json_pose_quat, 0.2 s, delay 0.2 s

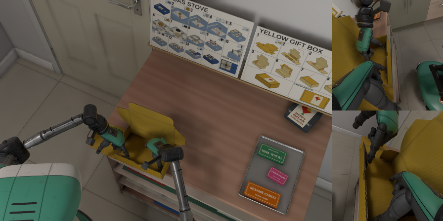R 488 -73 13, -8 4 -100, 55 84 -1, 69, tips 15 -10 122, 16 105 124, 6 44 75, -10 40 66, -22 39 60. L 410 67 65, -30 9 -95, -38 90 21, 73, tips 15 12 123, 14 -108 123, 6 -44 75, -10 -40 66, -22 -39 59. Base. Camera -6 -404 1437, 44 23 -87, 45 -89 -2
{"right": {"position": [0.488, -0.073, 0.013], "rotation": [0.043, -0.285, -0.957, -0.006], "gripper": 0.069, "thumb": [0.015, -0.010, 0.122], "index": [0.016, 0.105, 0.124], "middle": [0.006, 0.044, 0.075], "ring": [-0.010, 0.040, 0.066], "little": [-0.022, 0.039, 0.060]}, "left": {"position": [0.410, 0.067, 0.065], "rotation": [0.141, 0.208, -0.965, -0.076], "gripper": 0.073, "thumb": [0.015, 0.012, 0.123], "index": [0.014, -0.108, 0.123], "middle": [0.006, -0.044, 0.075], "ring": [-0.010, -0.040, 0.066], "little": [-0.022, -0.039, 0.059]}, "base": [0.000, 0.000, 0.000]}

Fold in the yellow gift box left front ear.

{"right": {"position": [0.485, -0.075, 0.003], "rotation": [0.052, -0.283, -0.958, 0.009], "gripper": 0.054, "thumb": [0.014, -0.008, 0.123], "index": [0.018, 0.091, 0.128], "ring": [-0.010, 0.040, 0.067], "little": [-0.021, 0.040, 0.060]}, "left": {"position": [0.409, 0.066, 0.065], "rotation": [0.142, 0.206, -0.965, -0.076], "gripper": 0.074, "index": [0.015, -0.109, 0.122], "middle": [0.006, -0.043, 0.074], "ring": [-0.010, -0.040, 0.065], "little": [-0.021, -0.038, 0.059]}}
